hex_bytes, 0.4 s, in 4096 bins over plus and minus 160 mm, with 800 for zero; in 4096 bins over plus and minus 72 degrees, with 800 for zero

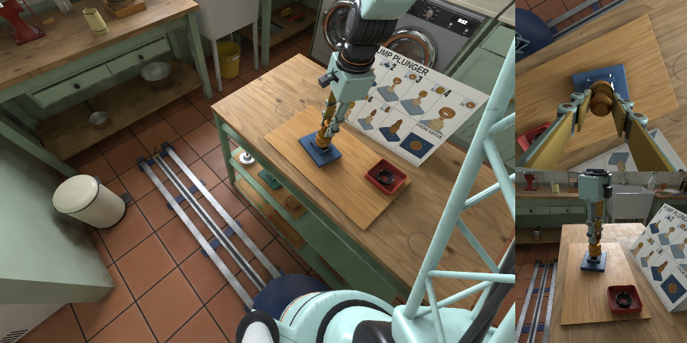R 252 603 532, 1 100 0, -13 0 99, 41. Camera 1578, 0 87 50, 100 0 0

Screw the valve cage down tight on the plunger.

8008008047FD7F9BF0D70
